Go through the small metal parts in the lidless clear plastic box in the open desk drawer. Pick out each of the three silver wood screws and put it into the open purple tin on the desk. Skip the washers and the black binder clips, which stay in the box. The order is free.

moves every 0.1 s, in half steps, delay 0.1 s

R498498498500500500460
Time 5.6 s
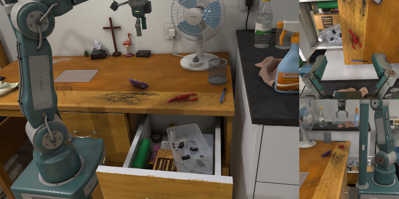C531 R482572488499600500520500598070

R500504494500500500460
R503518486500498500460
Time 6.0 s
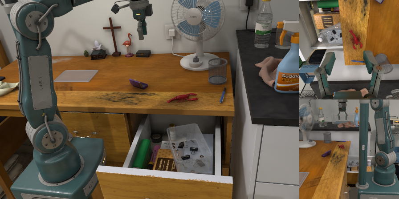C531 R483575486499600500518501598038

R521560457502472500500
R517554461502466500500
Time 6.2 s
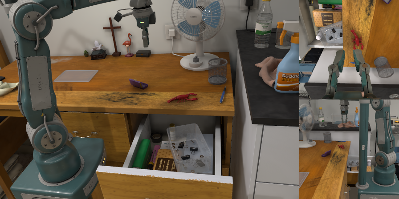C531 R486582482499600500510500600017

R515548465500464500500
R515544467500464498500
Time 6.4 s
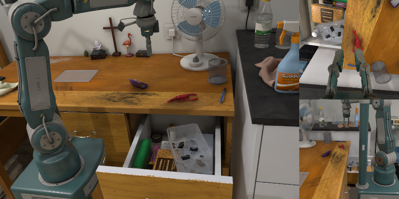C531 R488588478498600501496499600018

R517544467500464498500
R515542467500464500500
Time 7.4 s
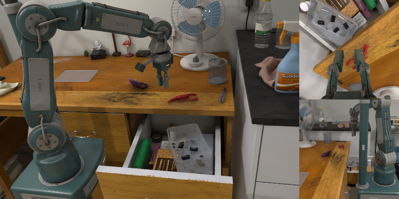C531 R498614460498600502432498574018

R515542467500464500500
R515542465500464498500
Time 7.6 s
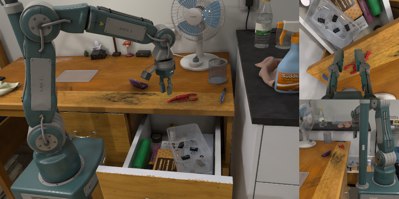C531 R499618458498600502425497566018

R515542467500464498500
R517544467502464500500
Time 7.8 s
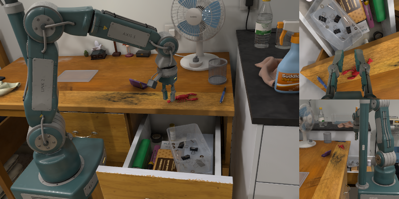C531 R502625453498600502414497552018

R517544467502464500500
R515544467500464498500
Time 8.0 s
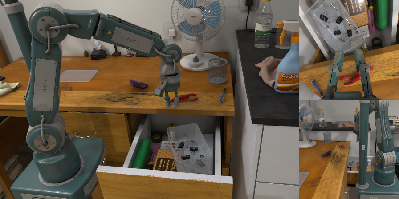C531 R504630449497600502408496539018

R512544469500464498500
R514544469502464500500
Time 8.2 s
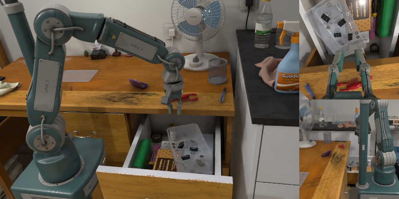C531 R506635446497600502403497526018

R514544469502464500500
R514546471500464498500
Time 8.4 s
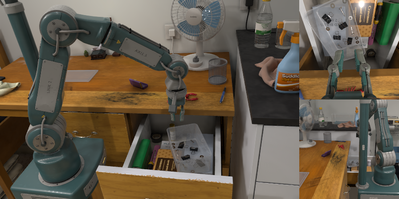C531 R507640443497600503401496512018

R512548473500464498500
R510552473502464498500
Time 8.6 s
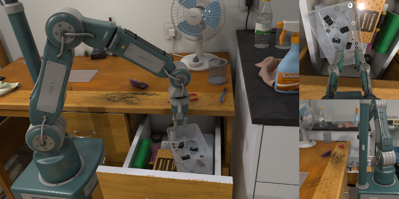C531 R509646440497600502400497498018

R510560475502468498500
R510568479500474498500
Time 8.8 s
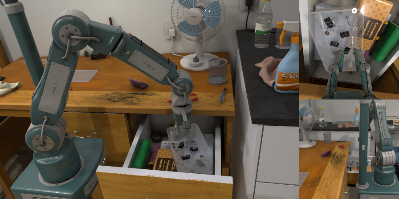C531 R511653437497600503401498485018

R505558486500484500500
R500538494500492500500
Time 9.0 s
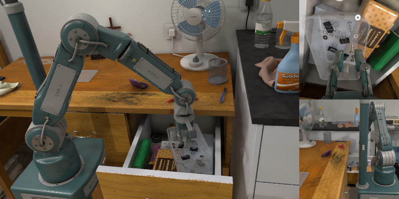C531 R512661435497600503403498476018

R498518498
hold
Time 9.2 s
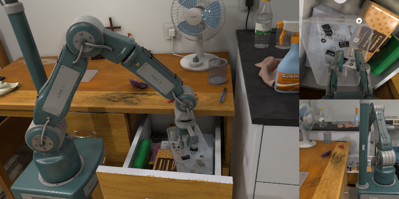C531 R512664435497600503403497474018

hold
hold
hold
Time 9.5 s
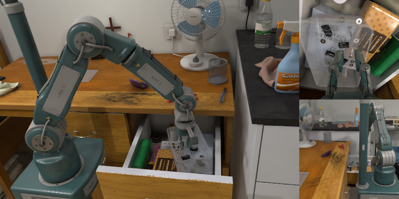C531 R512665435497600503403498474018

hold
R496494498
hold
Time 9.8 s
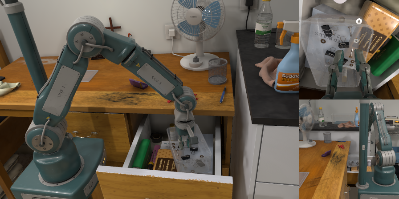C531 R512665435497600503403498474018

hold
hold
R498508498
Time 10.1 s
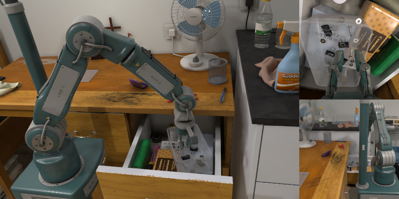C531 R511664434497600503403498474018

R496524500
R494548502500498500500
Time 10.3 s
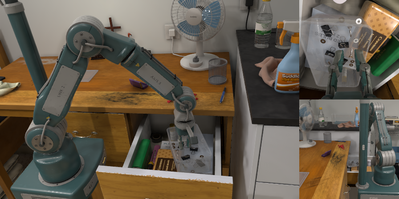C531 R512665434497600503403498474018

R492568501
R492574501502498498500
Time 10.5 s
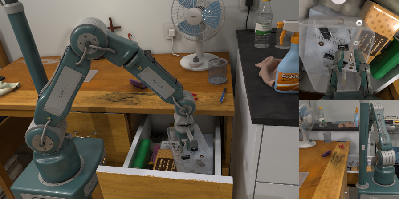C531 R511668435497600503403498474018

R496568502
R498554500
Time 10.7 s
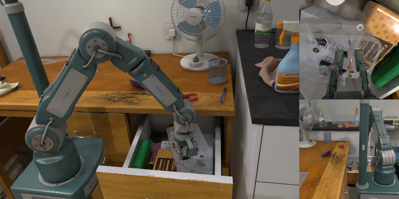C531 R510679435497600503404498473018

R498540500
R496526500
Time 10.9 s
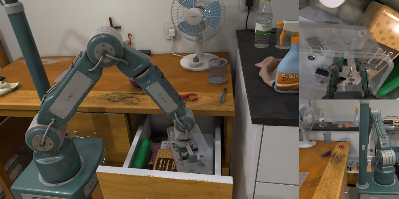C531 R510685435497600503404498473018

R496516500
R498506500
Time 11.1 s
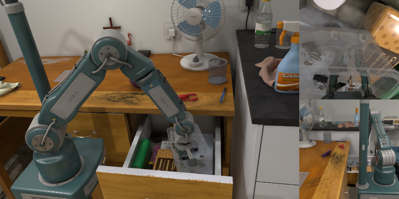C531 R510690435497600503404498473018

hold
hold
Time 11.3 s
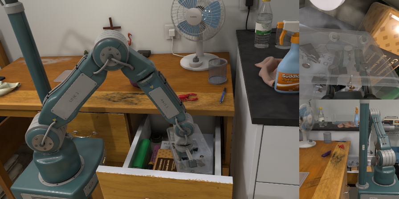C531 R510691435497600503404498473018

R498498498500500500482
hold
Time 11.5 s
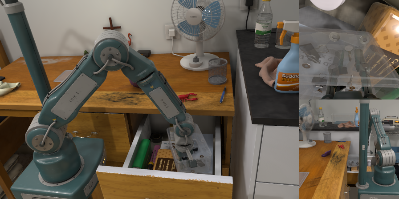C531 R510691435497600503404498473018

hold
hold
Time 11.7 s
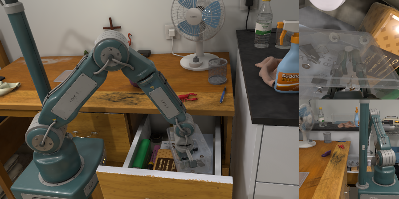C531 R510691435497600503404498473004

hold
hold
R498484498
